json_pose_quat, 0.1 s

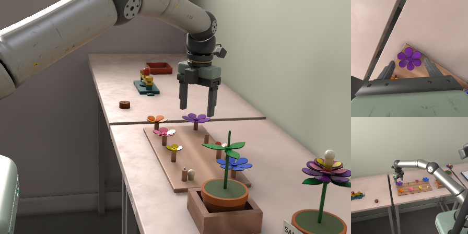R 586 436 921, 0 0 -100, 61 -79 0, 81. Camera 224 -749 1312, 23 92 -32, 97 -23 4
{"arm": {"position": [0.586, 0.436, 0.921], "rotation": [0.000, 0.946, 0.325, -0.002], "gripper": 0.081}}

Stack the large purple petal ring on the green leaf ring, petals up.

{"arm": {"position": [0.586, 0.436, 0.915]}}
